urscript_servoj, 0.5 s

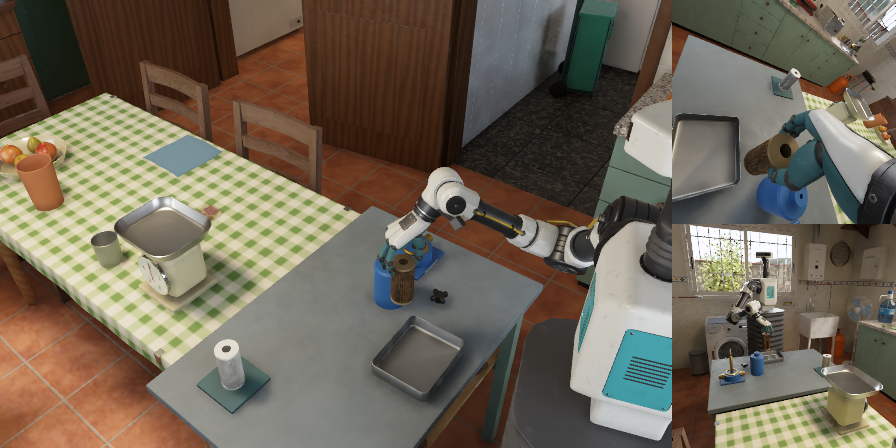R joints 11 40 116 58 -85 -17, 448 -307 245, 0 0 -100, 78 63 -1, 49, tips 15 15 124, 24 78 125, 5 78 125, -10 42 56, -22 42 51. Torso joints 452. Base. Camera 185 755 1258, 29 -72 -63, -94 -35 -3
servoj([0.1840, 0.6954, 2.0314, 1.0139, -1.4840, -0.3003])
rq_move(125)
set_thumb([0.015, 0.015, 0.124])
set_index([0.024, 0.078, 0.125])
set_middle([0.005, 0.078, 0.125])
set_ring([-0.010, 0.042, 0.056])
set_little([-0.022, 0.042, 0.051])
set_torso([0.452])
set_base([0.000, 0.000, 0.0000])

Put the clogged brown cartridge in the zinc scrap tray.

servoj([0.0540, 0.4552, 2.0792, 0.9186, -1.5584, -0.6052])
rq_move(164)
set_thumb([0.017, 0.059, 0.109])
set_index([0.022, 0.056, 0.120])
set_middle([0.006, 0.054, 0.118])
set_ring([-0.011, 0.043, 0.056])
set_little([-0.021, 0.042, 0.051])
set_base([0.000, 0.000, 0.0002])
